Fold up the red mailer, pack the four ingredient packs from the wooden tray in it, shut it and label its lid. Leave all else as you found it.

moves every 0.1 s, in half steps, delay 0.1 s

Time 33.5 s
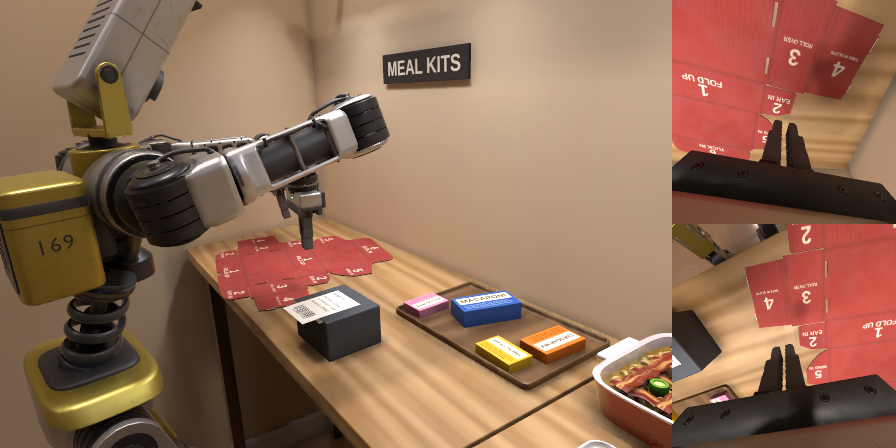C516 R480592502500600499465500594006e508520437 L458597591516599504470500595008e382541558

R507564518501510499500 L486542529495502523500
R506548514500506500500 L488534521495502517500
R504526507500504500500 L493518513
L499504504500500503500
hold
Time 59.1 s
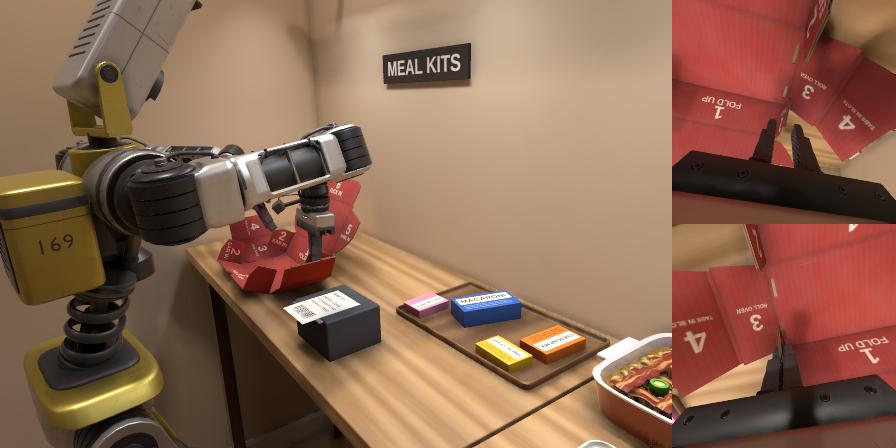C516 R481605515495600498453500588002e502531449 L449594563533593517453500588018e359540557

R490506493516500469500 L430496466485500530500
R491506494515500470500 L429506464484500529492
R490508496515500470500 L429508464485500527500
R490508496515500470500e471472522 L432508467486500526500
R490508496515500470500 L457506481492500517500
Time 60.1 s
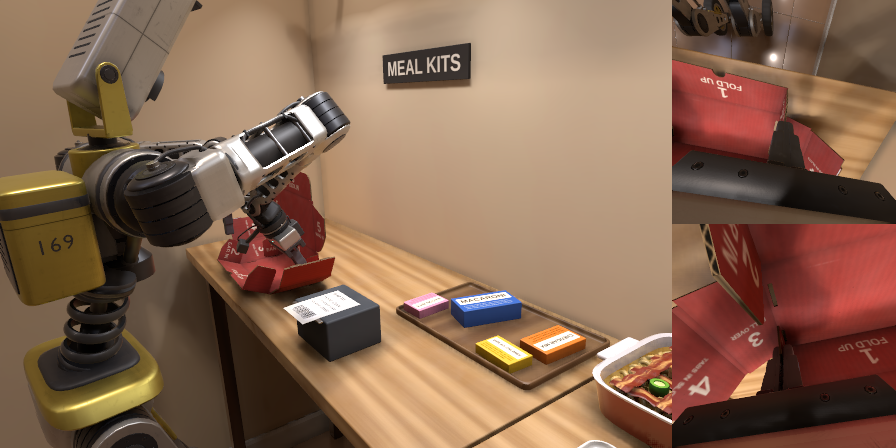C516 R477608512541588522453500588002e493519455 L424593551500600500453500588000e352538555

hold
L500516500e501496501
L504528501500502500500
L513520507
L520506511
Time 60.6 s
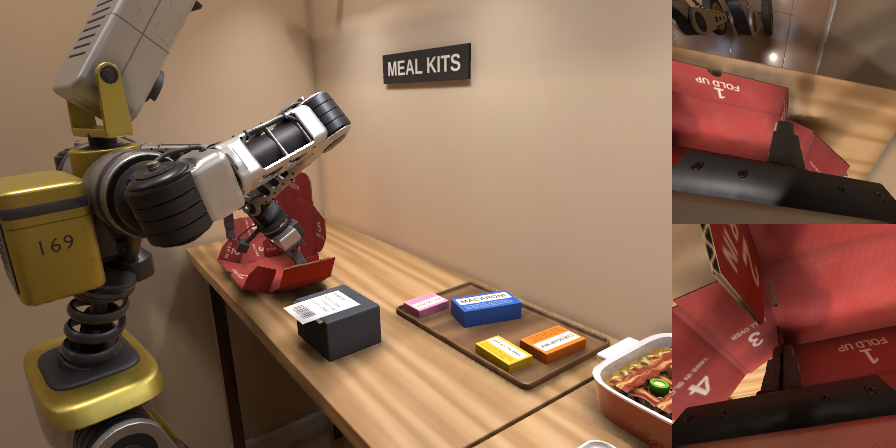C516 R477608512541589522453500588002e493519455 L425597552500600500454500589000e353538556

L526504514
L527506515
L526510514
L526514514
L526516514
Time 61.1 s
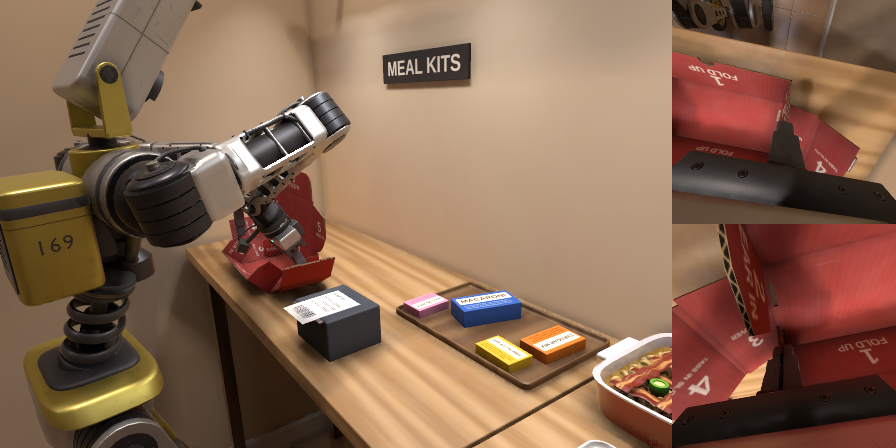C516 R477608512541589522453500588002e493519455 L432596555500600500454500589000e359538557

L524520512
L524522512
L521524512
L520526511
L517526511
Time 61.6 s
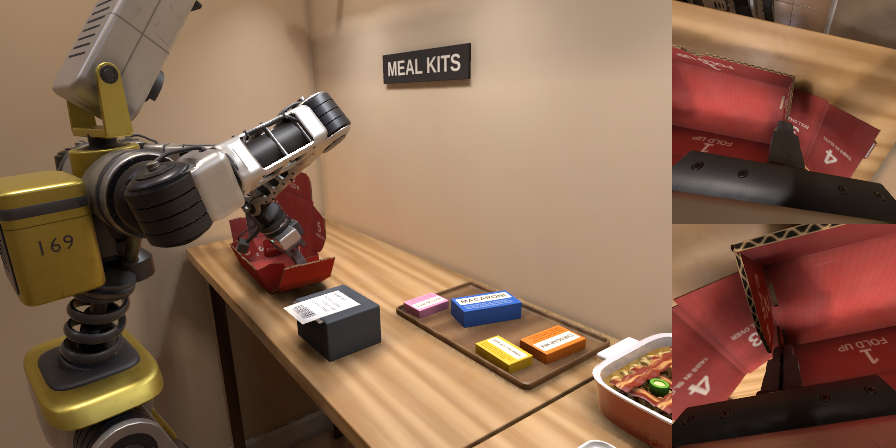C516 R477608512541589522453500588002e493519455 L439599559500600500454500589000e366539558

L511526508
L507526504
L503526503
R501500501501500499520 L501526501
hold
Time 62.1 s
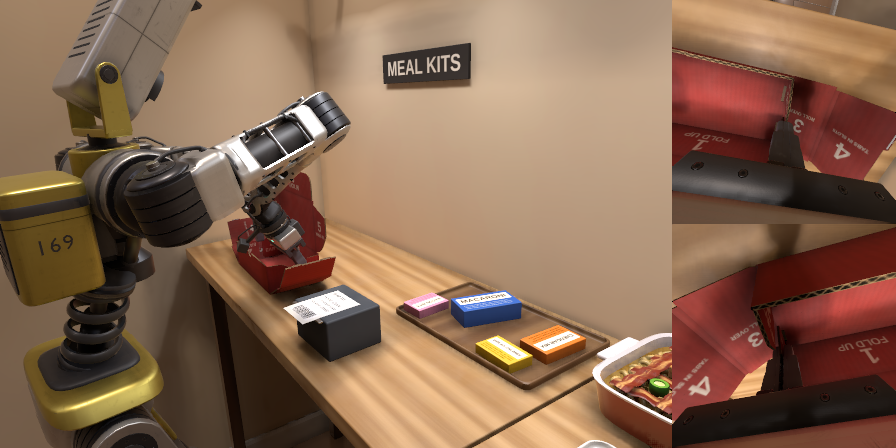C516 R477608512541589522453500588002e493519455 L442602560501600501454500589000e370541558

hold
R501502501
R497496500499500501500
R480462489499500510500
R466424478499498521487
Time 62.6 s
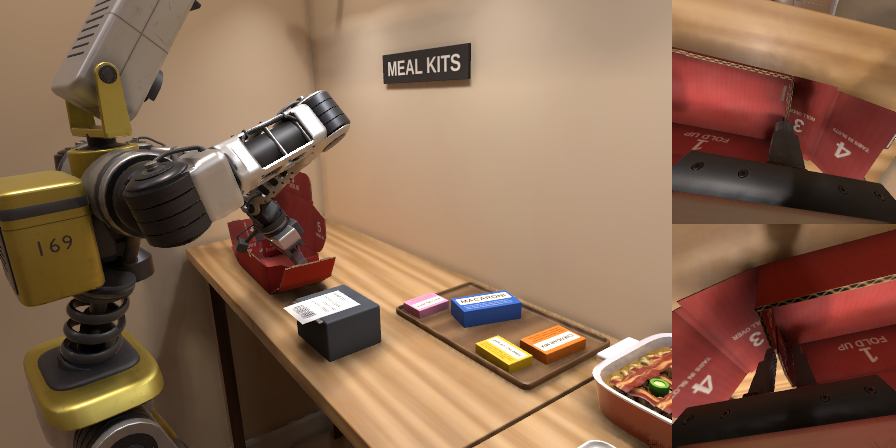C516 R476607511540589522453500588022e493519455 L442602560501600501454500589000e370541558

R481410465499498527500
R506412456499498527487
R527428440498498528500
R540450427498498528500
R545478416498498528500
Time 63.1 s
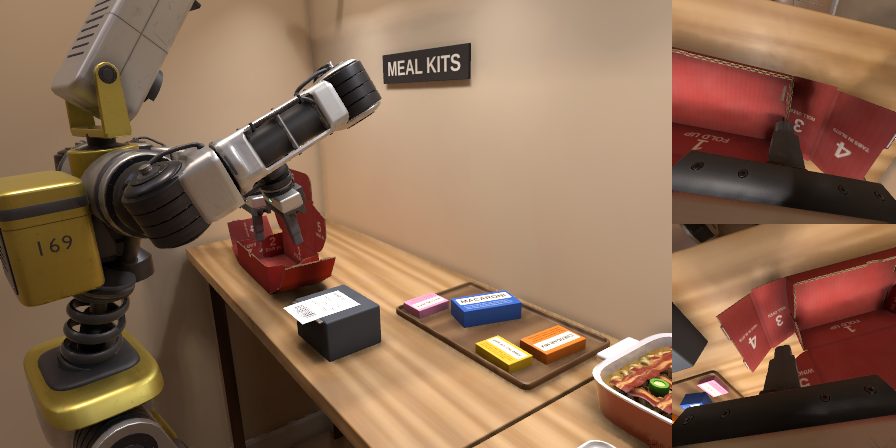C516 R476584498517596522452488587000e505508435 L442602560501600501454500589000e370541558

R544506414498498528500e550524376
R531538433499498527500
R519562457499498524500
R508564477497498517500
R504550490497498511500
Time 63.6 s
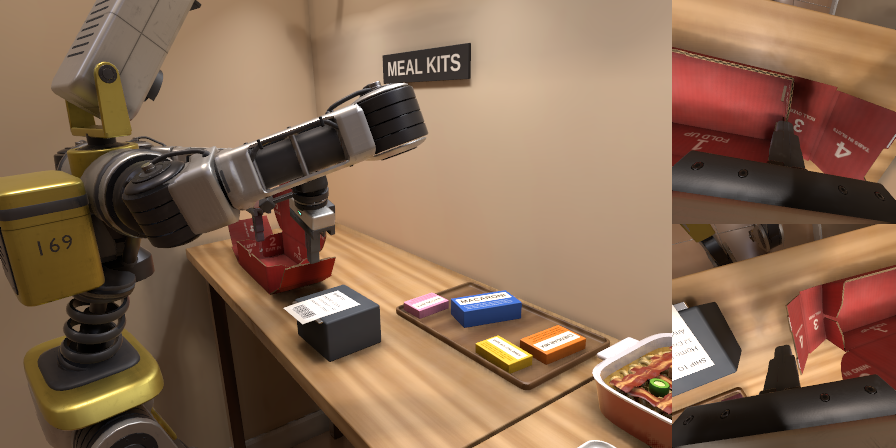C516 R484592480493597522455477586000e518517407 L442602560501600501454500589000e370541558

R503528500
R503510503500500503500
hold
R501502501
R501502501
